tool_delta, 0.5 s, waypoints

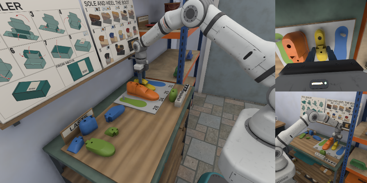R 2 425 864, 0 100 0, 49 0 87, 38. Base. Camera 501, -3 51 86, 100 7 0

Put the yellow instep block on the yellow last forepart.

R501500516500500500462 B500500500
